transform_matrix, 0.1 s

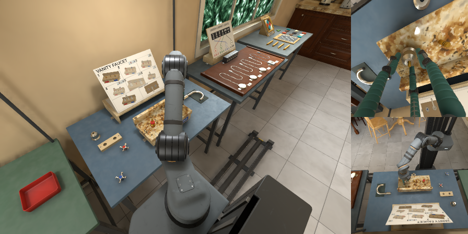R 516 -387 113, 0 -1 -100, -30 95 -1, 52. Base. Camera -3 114 806, 49 -46 -74, -69 -73 0
matrix: -0.953 -0.304 -0.002 0.516 -0.304 0.953 -0.008 -0.387 0.004 -0.007 -1.000 0.113; gripper: 0.052
base: 0.000 0.000 0.000

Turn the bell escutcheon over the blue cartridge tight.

matrix: -0.692 -0.721 0.002 0.516 -0.721 0.692 -0.008 -0.386 0.004 -0.007 -1.000 0.112
